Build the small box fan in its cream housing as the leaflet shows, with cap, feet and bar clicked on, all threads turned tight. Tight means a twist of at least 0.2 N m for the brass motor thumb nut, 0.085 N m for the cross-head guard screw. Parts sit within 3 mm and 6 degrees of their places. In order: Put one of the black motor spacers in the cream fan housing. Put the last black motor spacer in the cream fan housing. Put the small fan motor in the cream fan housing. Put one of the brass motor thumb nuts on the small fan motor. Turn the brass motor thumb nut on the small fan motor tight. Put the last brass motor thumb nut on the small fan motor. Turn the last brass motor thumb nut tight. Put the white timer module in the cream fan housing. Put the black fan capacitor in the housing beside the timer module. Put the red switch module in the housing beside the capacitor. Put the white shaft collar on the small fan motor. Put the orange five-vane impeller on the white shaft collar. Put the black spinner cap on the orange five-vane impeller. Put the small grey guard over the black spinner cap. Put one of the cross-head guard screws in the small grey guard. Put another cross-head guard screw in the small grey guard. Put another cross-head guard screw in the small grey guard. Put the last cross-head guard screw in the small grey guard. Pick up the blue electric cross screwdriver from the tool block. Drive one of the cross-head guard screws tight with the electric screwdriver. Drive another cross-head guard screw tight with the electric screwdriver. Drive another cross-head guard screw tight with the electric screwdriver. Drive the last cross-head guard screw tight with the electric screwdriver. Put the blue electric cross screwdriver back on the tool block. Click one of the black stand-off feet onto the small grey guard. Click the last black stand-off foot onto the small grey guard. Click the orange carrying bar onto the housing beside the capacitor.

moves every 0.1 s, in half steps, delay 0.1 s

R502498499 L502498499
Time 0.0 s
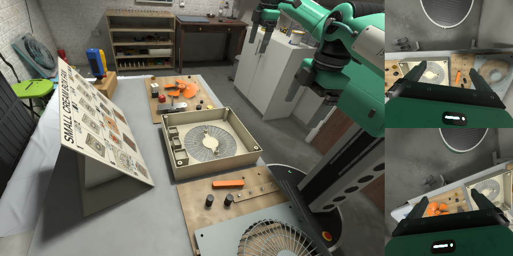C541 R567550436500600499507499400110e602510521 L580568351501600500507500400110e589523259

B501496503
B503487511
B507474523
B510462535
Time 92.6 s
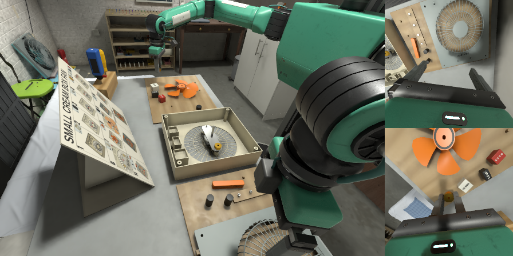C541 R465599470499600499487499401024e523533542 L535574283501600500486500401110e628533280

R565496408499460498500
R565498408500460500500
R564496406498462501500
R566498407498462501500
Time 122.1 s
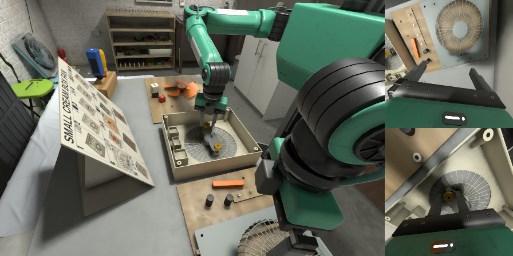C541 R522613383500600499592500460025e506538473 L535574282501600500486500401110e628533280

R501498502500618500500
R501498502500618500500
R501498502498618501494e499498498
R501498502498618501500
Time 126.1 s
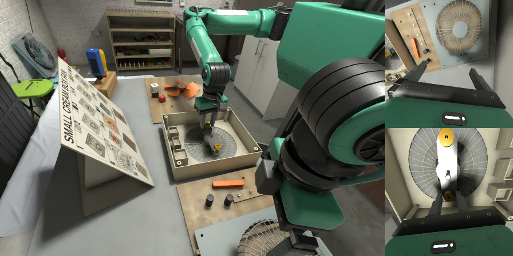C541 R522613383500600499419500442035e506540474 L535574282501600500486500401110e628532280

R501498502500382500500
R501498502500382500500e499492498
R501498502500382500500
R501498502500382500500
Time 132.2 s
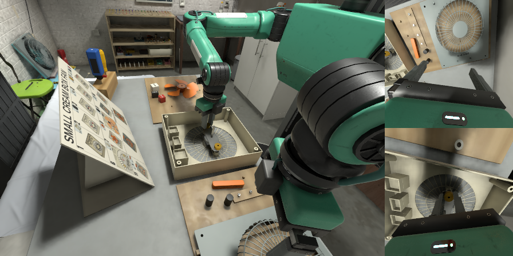C541 R522613383500600499580500559027e506544475 L535574282501600500486500401110e628533280

R501498502500498500500
hold
hold
hold
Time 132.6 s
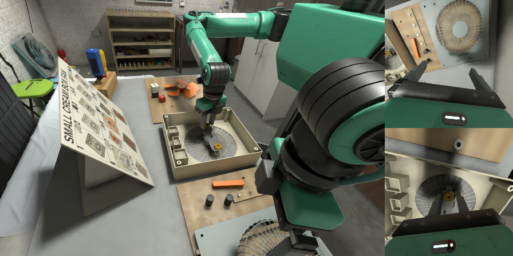C541 R522612383500600499580500560035e506544475 L535574282501600500486500401110e628533280

hold
R501500504500504500484
R501500504500502500500
R501498502500462500504
R503498501500414500500
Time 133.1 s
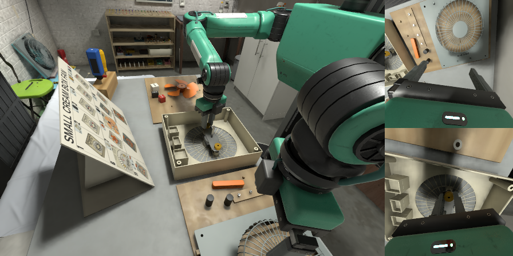C541 R522613383500600499575500566029e506544475 L535574282501600500486500401110e628533280

R503498501500388500500
R501498502498382501500e500492496
R501498502498382501500
R501498502500382500500
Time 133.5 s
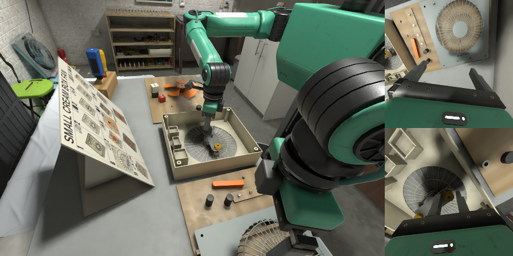C541 R522613383500600499503501600035e506543475 L535574282501600500486500401110e628533280

R501498504500382500500
R501498502500382500500
R501498502500382500500
R501498502500382500500
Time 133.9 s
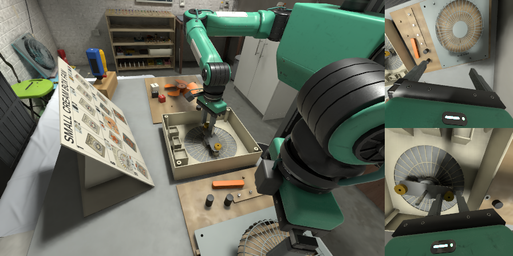C541 R523613383500600499427501568035e506542474 L535574282501600500486500401110e628533280

R501498504500380500500e500492496
R501500504498382501500
R501498502498382501500
R501498502500382500500
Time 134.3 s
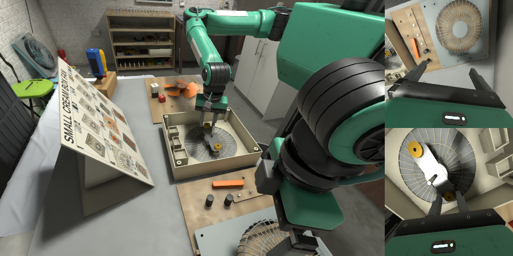C541 R523613383500600499400500491035e506541474 L536574282501600500486500401110e628533280

R501498502500382500500
R503498501500382500500
R501498502500382500500
R501498502500382500500
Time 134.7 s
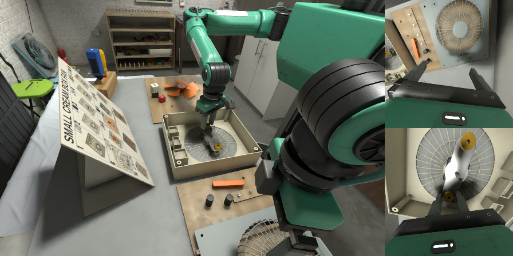C541 R523613383500600499441499419035e506541474 L535574282501600500486500401110e628533280

R501498502500382500500e500494496
R501498502500382500500
R501498502500382500500
R501500502500382500500
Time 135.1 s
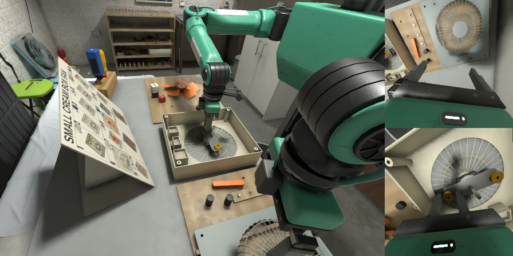C541 R523613383500600499522499402035e506539474 L535574282501600500486500401110e628533280

R501498502498382501500
R501498504498382501500
R501498504500382500500
R501498502500390500500e500492494
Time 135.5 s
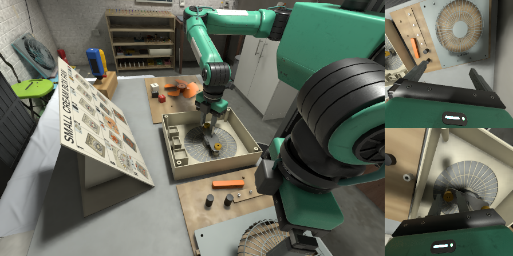C541 R523613383501600499587499451035e506540474 L535574282501600500486500401110e628533280

R501498502500428500500
R501498502
hold
hold
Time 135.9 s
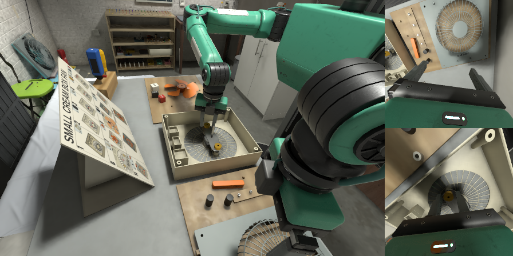C541 R523613383501600499598499481035e506538474 L535574282500600500486500401110e628533280

R501498502500548500484
R501498502500594500500
R501498502500616500500
R501498502500496500500
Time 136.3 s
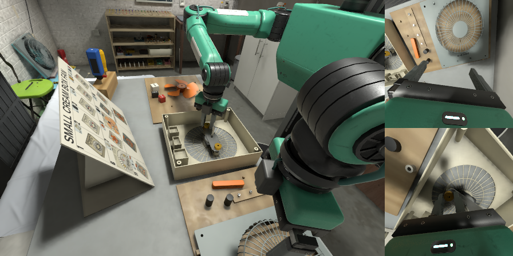C541 R522613383500600499576499435025e506539474 L535574282501600500486500401110e628533280

hold
R501498502500466500494
hold
hold
R501502502498504501490
